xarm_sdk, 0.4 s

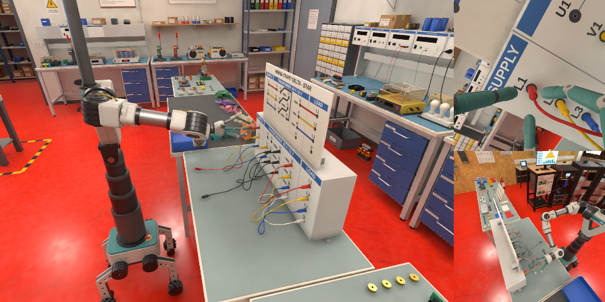R 748 -1 1035, 100 -5 -7, -7 1 -100, 35, tips 0 -24 199, 20 12 199, -21 12 200. Base. Camera 258 -1279 1619, 24 85 -48, 96 -28 -1
arm.set_servo_cartesian([748.1, -1.4, 1035.2, -94.3, 0.5, -93.2])
arm.set_gripper_position(171)
arm.move_thumb(0.0, -23.7, 199.5)
arm.move_index(20.4, 12.1, 199.3)
arm.move_middle(-21.0, 12.4, 199.8)
base.move(0.0, 0.0, 0.0)

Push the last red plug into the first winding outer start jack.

arm.set_servo_cartesian([671.4, -5.6, 1051.5, -124.7, 9.2, -96.4])
arm.move_thumb(0.0, -23.3, 198.9)
arm.move_index(20.2, 11.8, 199.3)
arm.move_middle(-21.5, 12.9, 199.8)
